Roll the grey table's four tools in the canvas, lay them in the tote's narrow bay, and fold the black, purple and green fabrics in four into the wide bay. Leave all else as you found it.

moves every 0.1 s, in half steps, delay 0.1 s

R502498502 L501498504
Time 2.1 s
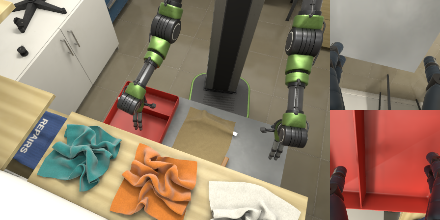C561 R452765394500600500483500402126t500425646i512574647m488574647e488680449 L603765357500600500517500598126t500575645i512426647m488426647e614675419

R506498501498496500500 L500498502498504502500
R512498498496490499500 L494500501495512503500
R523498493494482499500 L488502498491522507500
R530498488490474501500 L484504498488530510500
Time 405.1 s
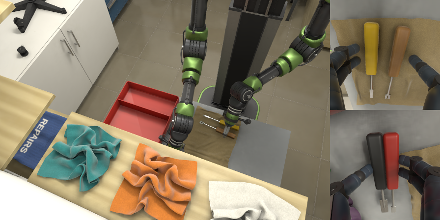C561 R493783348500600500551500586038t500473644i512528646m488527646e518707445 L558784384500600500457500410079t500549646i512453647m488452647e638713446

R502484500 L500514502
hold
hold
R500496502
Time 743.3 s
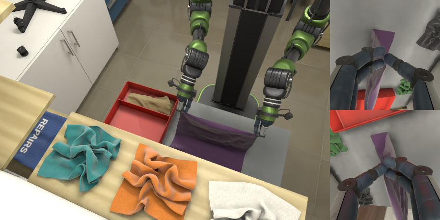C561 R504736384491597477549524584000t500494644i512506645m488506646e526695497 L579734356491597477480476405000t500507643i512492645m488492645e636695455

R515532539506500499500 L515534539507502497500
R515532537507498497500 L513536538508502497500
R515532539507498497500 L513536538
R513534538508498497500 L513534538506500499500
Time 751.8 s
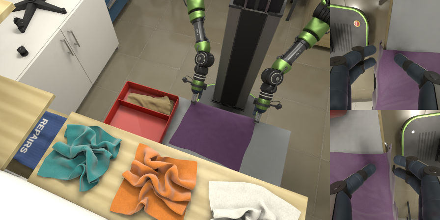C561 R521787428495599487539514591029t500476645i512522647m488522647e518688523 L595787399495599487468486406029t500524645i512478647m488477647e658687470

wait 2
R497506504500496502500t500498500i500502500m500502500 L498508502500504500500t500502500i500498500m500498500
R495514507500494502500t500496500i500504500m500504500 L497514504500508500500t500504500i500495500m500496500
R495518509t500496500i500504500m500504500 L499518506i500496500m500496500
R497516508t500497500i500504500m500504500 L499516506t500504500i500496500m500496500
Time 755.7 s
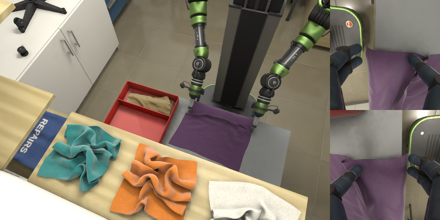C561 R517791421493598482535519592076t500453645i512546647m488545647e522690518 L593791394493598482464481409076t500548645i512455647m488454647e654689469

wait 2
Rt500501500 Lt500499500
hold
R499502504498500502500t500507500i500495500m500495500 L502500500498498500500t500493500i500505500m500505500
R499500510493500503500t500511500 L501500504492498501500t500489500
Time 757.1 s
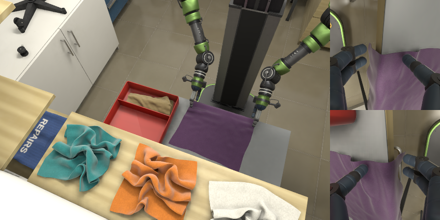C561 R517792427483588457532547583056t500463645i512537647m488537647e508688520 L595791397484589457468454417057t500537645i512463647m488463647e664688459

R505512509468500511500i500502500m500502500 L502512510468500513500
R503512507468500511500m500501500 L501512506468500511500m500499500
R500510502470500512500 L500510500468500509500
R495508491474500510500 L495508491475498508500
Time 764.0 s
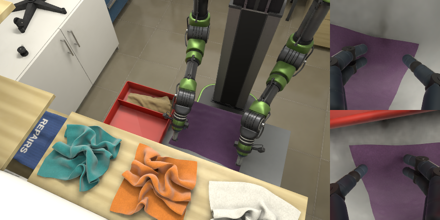C561 R498784377500600499542501591057t500462645i512537646m488537646e523714478 L567784347500600498470499405058t500538645i512464647m488463647e622714435

R498520498 L497522493502498500500
R500514498 L500518498
R500510500 L500510500
R500506502 L500506500
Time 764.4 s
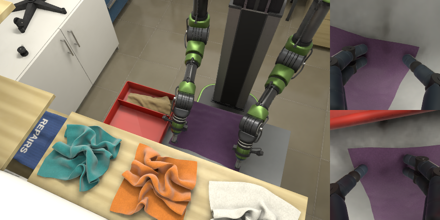C561 R497788376500600500542500591057t500462645i512537646m488537646e523714475 L566788345500600500471500404058t500538645i512464647m488463647e620713432

R502506502 L500506502
R502506502 L502506502
R502506502 L502506502
R500506500 L502506502
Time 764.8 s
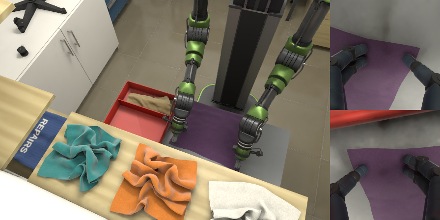C561 R497789376500600500542500591057t500462645i512537646m488537646e523714475 L566788345500600500471500404058t500538645i512464647m488463647e619713432

R500506498 L500506498i500499500
R499506494 L501506494
R498506488i500499501 L499506490
R499506482t500499501 L500506488
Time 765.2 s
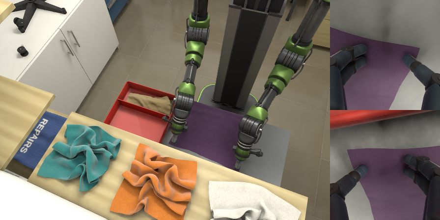C561 R497789376500600500542500591058t500463645i512538646m488537646e522714474 L566789345500600500471500404058t500538645i512462646m488462646e619713431

R497506479 L500506486
R497506479t500498501 L500506484m500501501
R497506479i500497500 L500506484m500502501
R497506479i500496500 L500506484t500501501i500502501
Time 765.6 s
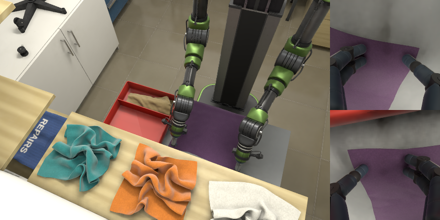C561 R497789372500600500542500591058t500463646i512539647m488537646e522713470 L566789342500600500471500404059t500537645i512462646m488461647e618713429

R497506479 L500506484m500503500
R497506481t500497500 L500506484t500502501m500504500
R497506479i500497500 L500506486
R497506479 L500506486
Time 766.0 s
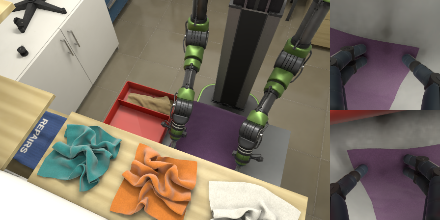C561 R496789368500600500542500591058t500462646i512537646m488537646e521713466 L566788339500600500471500404058t500537646i512462647m488463647e616712426

R499506480 L500506486t500502500i500502500
R499506482i500497501 L500506486i500503500
R497506481 L500506484
R497506481 L500506486
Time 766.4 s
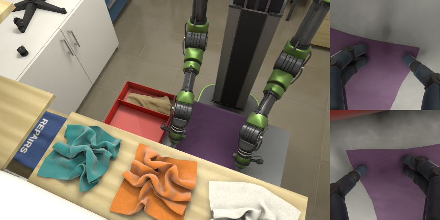C561 R495789364500600500542500591058t500461646i512537646m488537646e520712462 L565789336500600500471500404058t500538646i512463647m488464647e615712424

R498506484 L502506488
R500506488t500499500 L501506492
Lm500500499
R500506498 Lm500500499
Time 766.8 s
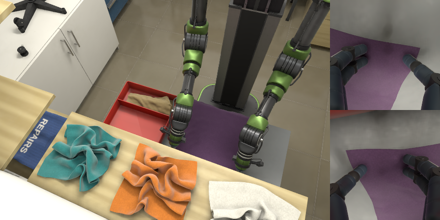C561 R495789361500600500542500591059t500461646i512537647m488537646e519711459 L565789334500600500471500404058t500538646i512463647m488464647e614711422

Lm500499500
hold
Lt500501499
Rt500500499 Li500501500
Rt500500499
R500504502t500501500i500498500 L502504502498502500500t500499500
R503492507496496501500 L505492507496504501500
R506478515493494503500 L510478516494508501500
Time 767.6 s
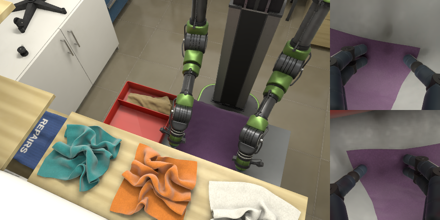C561 R495789361500600501542499591058t500461645i512537647m488537646e519711458 L565789334500600500471500404059t500539645i512463646m488463646e614711422

R511462532489490504500 L518460531492510503500
R515452549489490504500i500501500 L526452546490512502500i500499500
R519456563490492502500 L532456559489508504500
R522462570492496503500 L535464564492504503500
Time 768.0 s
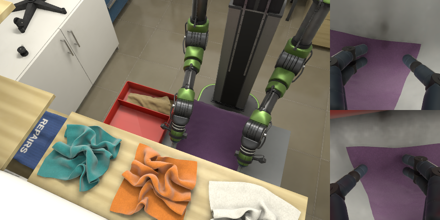C561 R496784365498600496538505593057t500462645i512535647m488537646e521713468 L568783337499600496466496406057t500538645i512464646m488463646e619713430

R524472572493498503500 L535472566493502503500
R524474570495500503500 L535474566494500501500
R522476570496500501500 L537476566494500501500
R524474572494500501500 L536476568496500501500
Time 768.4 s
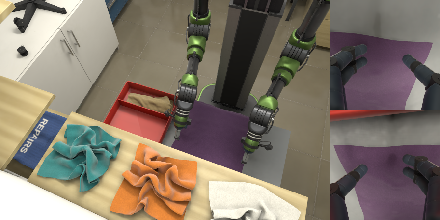C561 R500778377496600491536510593057t500462645i512536647m488537646e525714483 L574777349497600491464490407058t500538645i512463646m488463646e627714443

R523478574494500501500 L538478570495500503500
R525482576493500503500 L536480572493500503500
R525490575493500503500 L534490572492500503500
R527498575492500503500 L530498573492500503500
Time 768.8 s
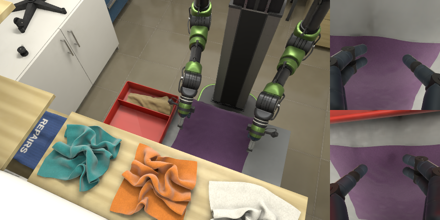C561 R504773390495599487536514592057t500462645i512536647m488537646e527713499 L580773361495599487464486408058t500538645i512463646m488463646e636713457

R527506575492500503500 L529506575492500503500
R527508577492500503500 L529508577492500503500
R527510577492500503500 L529510577492500503500
R527508575492500503500 L527508575491500505500
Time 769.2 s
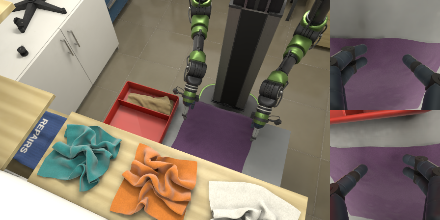C561 R509774403493598482535519592057t500462645i512536647m488537646e527709514 L586774374494598482465481408058t500538645i512463646m488463647e646709469

R527510575490500502500 L527510575491500505500
R527512575489500504500 L527512575489500504500
R528520573487500506500 L528520573487500504500
R527528567483500508500 L524528568483500506500
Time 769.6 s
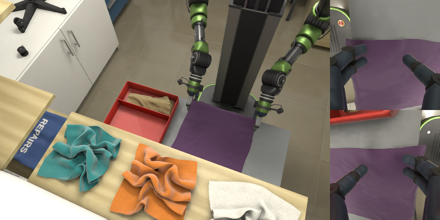C561 R514775416491597477535525590057t500462645i512536647m488537646e523703528 L591775387491597476465475410058t500538645i512463646m488463647e658703477

R522536556479500507500 L522536558479500507500
R516538545475500508500 L518538545476500509500
R511536532475500508500 L511536532474500510500
R509532522472500510500 L507534523472500512500
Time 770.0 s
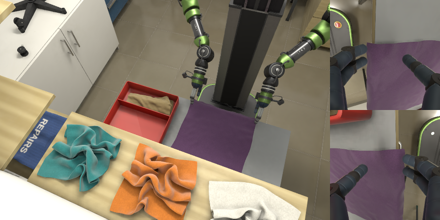C561 R519781427486593466534537587057t500462645i512536647m488537646e507698534 L595781398488593465466463413058t500538645i512463646m488463647e674697471

R508530515473500508500 L504532517472500512500
R506530511473500508500 L502530510474500510500
R505530509475500508500 L503528508474500510500
R503528507474500510500 L503528508475500508500
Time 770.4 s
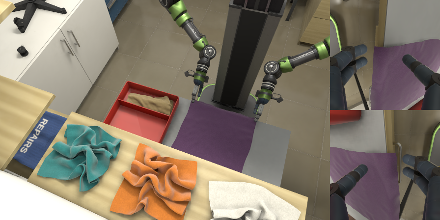C561 R520786430481585451531553579057t500462645i512536647m488537646e488698522 L597787401481585450470447421058t500538645i512463646m488463647e681697447

R503528507474500510500 L501528506475500508500
R503526505476500511500 L499526504475500508500
R500522502480500509500 L500522502479500507500
R500516498485500506500 L498516500483500506500
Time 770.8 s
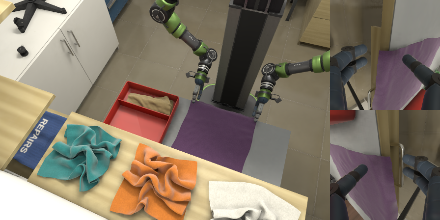C561 R520791431476575438527566570057t500462645i512536647m488537646e481702501 L597791401476575438473434430058t500538645i512463646m488463647e672701426

R500510498
hold
hold
hold
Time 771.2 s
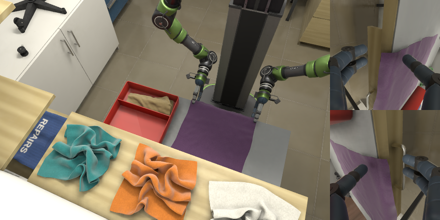C561 R520793430475570433525572565057t500462645i512536647m488537646e483704496 L596793401474569433475428435058t500538645i512463646m488463647e666704422

hold
R496498497 L499500496
R493498495 L495500493
R489498490 L492498489
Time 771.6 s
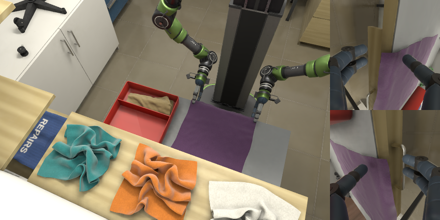C561 R520793430474570433525572565057t500462645i512536647m488537646e483704496 L596793401474569433475428435058t500538645i512463646m488463647e666704423

R488498486 L488498486
R488496482 L488496482
R489496480 L491496480
R492496483 L492496483
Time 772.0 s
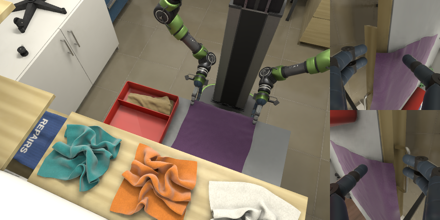C561 R518793428474570433525571565057t500462645i512536647m488537646e486703506 L594793398475570433475428435058t500538645i512463646m488463647e669704432

R494496487 L496496487
R497494493500500500500t500505500i500496500m500497500 L497496493502500500500t500495500i500503500m500504500
R498494500502500500500t500503500 L500494498t500497500m500503500
R502492502504500499500t500503500i500497500 L500492502504500499500t500497500
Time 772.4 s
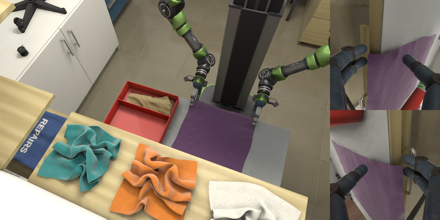C561 R517792425474570433525571565056t500463645i512536647m488537646e491703513 L593793396475570433475428435057t500537645i512464646m488464647e671704440

R502490502504500499500t500508499i500493499m500493499 L502490502504500499500t500492499i500507499m500506499
R502490502505500497500t500513497i500490498m500489498 L502490502507500497500t500499500i500501500m500501500
R501490504505500497500t500514497i500489498m500489498 L503490505t500495500i500504500m500505500
R501490504506500499500t500506499i500493499m500494500 L501490504506500499500t500498501m500502501
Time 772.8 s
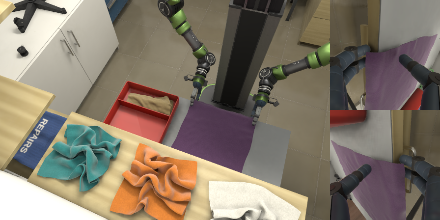C561 R517791426475572435526569567042t500471644i512530646m488530646e490702515 L593791396475572435474430433045t500531645i512469646m488468646e673703441

R502490502506500499500t500500501i500496500 L499490504506500499500t500498500i500502500m500502500
R500490502t500499501i500497500m500498500 L502490502t500492498i500506499m500506499
R499490504504500499500t500500501i500497500m500497500 L502490502504500499500t500495500i500504500m500505500
R501490504504500499500t500502500i500497500 L501490504504500499500i500504500
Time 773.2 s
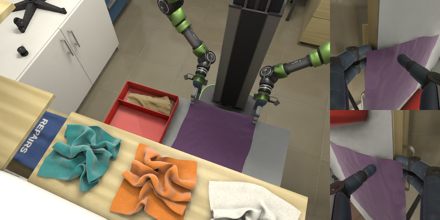C561 R517789426476574438527567570031t500477644i512525646m488525646e490701517 L594789397476574437473433431040t500528645i512471646m488471646e675702442

R502490502507500497500i500497500 L501490504507500497500t500498502i500503501m500504501
R502492502t500503500i500497500m500497500 L501492504t500497501i500504501m500505500
R502494502505500497500t500504500i500496500m500496500 L502494502506500499500t500495500i500504500m500505500
R501496504504500499500 L502496502504500499500i500505500m500505500
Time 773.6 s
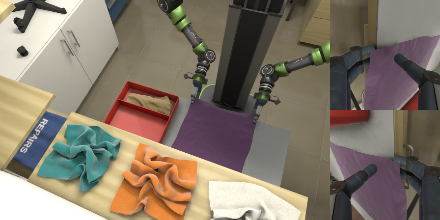C561 R517788427477577440528564572026t500479644i512522646m488522646e490700519 L594788397477577440472436428030t500523646i512475647m488476647e677700443

R500496502506500499500t500505499i500495499m500496499 L502496502504500499500t500497499i500502499m500502499
R500496502506500499500t500500501i500499501m500499501 L500496502504502499500t500493498i500506499m500505499
R500496500505500497500t500501502i500497501m500498501 L500496500506500499500t500495500i500505500m500505500
R502496500505500497500t500501502m500498501 L500496500507500497500
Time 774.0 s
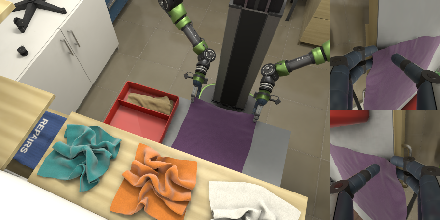C561 R517787427477579443528561574017t500483644i512517645m488518645e490699521 L594787398478578442472438427021t500519645i512480646m488481646e678700445

R500496500504500499500t500503501i500496501m500496501 Lt500498501i500503501m500504501
R500496502506500499500t500505500i500495500m500496500 L500496500504500499500t500496500i500504500m500505500
Rt500505500i500495500m500495500 L500496500504500499500t500496500i500505500m500505500
R500498500504500499500t500505500i500494500m500495500 L500496500504500499500t500496500i500505500m500506500
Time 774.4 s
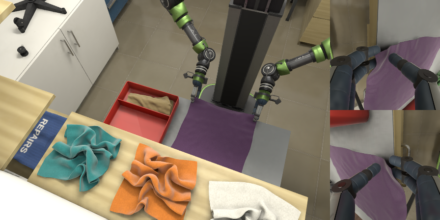C561 R517787427478581445529559575013t500485646i512514647m488515647e492699524 L594787398479581445471441425012t500514645i512485647m488486647e679699448

Rt500505500i500495500m500495500 Lt500496500i500505500m500505500
Rt500505500i500495500m500495500 Lt500496500i500505500m500505500
Rt500505500i500494500m500495500 Lt500496500i500505500m500506500
Rt500505500i500494500m500495500 Lt500496500i500505500m500506500
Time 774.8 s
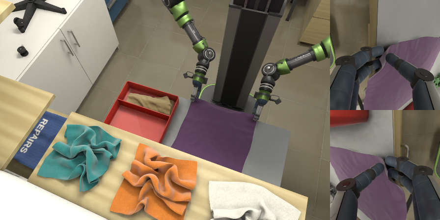C561 R517786427479582447530557577001t500491646i512508647m488510647e493699525 L594786398480582446470442424001t500509645i512490647m488492647e679699450

Rt500506500i500494500m500495500 Lt500496500i500505500m500506500
Rt500506499i500494499m500494499 Lt500495500i500506500
Rt500502499m500493499 Lt500496500i500506500m500505499
Rt500506497i500494497m500495498 Lt500493497i500506498m500508497
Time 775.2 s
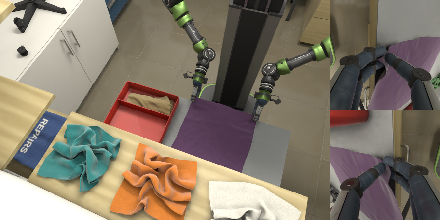C561 R517786427479582447529557577000t500494647i512505648m488507648e493699525 L594786398480582446470442424000t500507646i512494648m488495648e679699450

Rt500513494i500489495m500491496 Lt500486493i500511494m500514494
Rt500519490i500485492m500487493 Lt500480489i500516491m500518491
Rt500520490i500484492m500486493 Li500515492
hold
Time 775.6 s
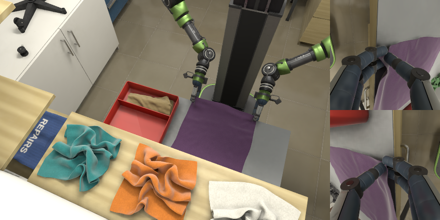C561 R517786428479582447529557577000t500495646i512504648m488505647e493699525 L594786398480582446470442424000t500506646i512496647m488496648e679699450

hold
Rt500516492i500486493m500488494 Lt500484492i500513494m500515493
Rt500514493i500487494m500489495 L500500500502500500500t500485493i500511495m500514493
R500500500502500498500t500513494i500488495m500490496 L500502500504500499500t500486494m500513494
R500500498504500499500i500489495m500491496 L500502498t500487494i500510495
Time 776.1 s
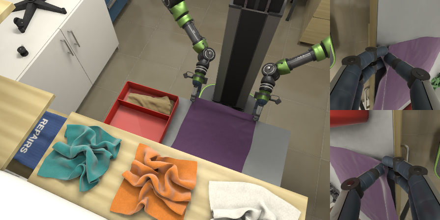C561 R517786427479582447529557577000t500496646i512504648m488505647e493699525 L594786398480582447470443423000t500506646i512496647m488496648e679699450

R498500498504500499500t500512494 L500500498504500499500m500512494
R500500498504500499500 Li500509496
Rm500492496 L500500500502500498500t500488495m500512495
Rt500511495i500490495
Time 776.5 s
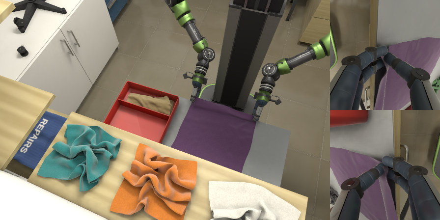C561 R517787427480584449530555578000t500495646i512504648m488505647e496699527 L594787398480583448470445422000t500506646i512496647m488496648e679699453

hold
Lm500512495
hold
Ri500490496 Lt500489495
R499496496502500498500 L499494496502500500500
R496488487505502497500 L496488487506498499500m500511495
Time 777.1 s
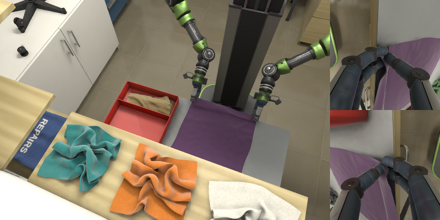C561 R517787427480584449530554578000t500496646i512504648m488505647e496699527 L594787398481584449470445422000t500506646i512496647m488496649e678699453

R491476478507502495500 L491478478508498499500
R488468470509504493500 L488468470512496498500
R485462463511504494500 L485462463512496498500
R484458459511504494500 L484458459512496498500
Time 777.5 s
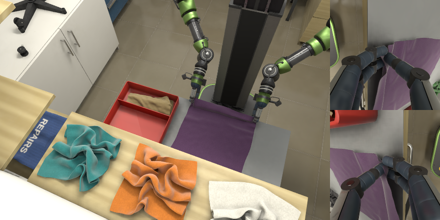C561 R516783423482587454533550580000t500496646i512504648m488505647e505699532 L593783394483587453471450418000t500506646i512496647m488496649e675699463

R484456459509504493500 L484458457512496500500
R484456457509504493500 L484456459510496499500
R486458459509504495500 L484456459510496499500
R485458461509502495500 L485456461510496498500
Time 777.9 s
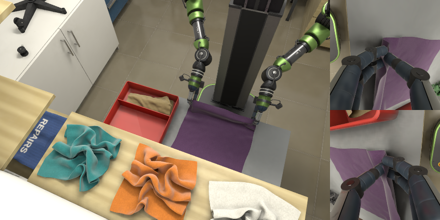C561 R513775416484590460538543582000t500496646i512504648m488505647e518700533 L590775387485590459472457414000t500506646i512496647m488496649e667700473

R485458461509502495500 L485456461510498498500
R484456461509504495500 L485458463510498498500
R485458461509504495500 L485458461510498498500
R485458461509504495500 L484458461510496498500
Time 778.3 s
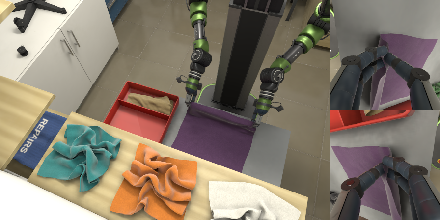C561 R510768409486593465540538583000t500496646i512504648m488505647e524703528 L587768380487593465473463411000t500506646i512496647m488496649e660703475

R485458461509502495500 L484458461508496497500
R483458463508502497500 L485458463508496497500
R485458463508502497500 L485458461506498499500
R485458461507502497500 L485458461506498499500
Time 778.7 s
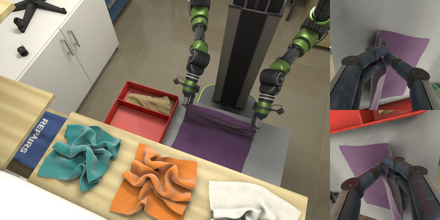C561 R507761403488595470543532585000t500496646i512504648m488505647e527707521 L584761373489595470475468409000t500506646i512496647m488496649e652707471

R485458461507502497500 L485458461506498499500
R485458463507502497500 L485458463508498497500
R484460461508504497500 L485460461508498497500
R484464459509504495500 L484462459508498497500
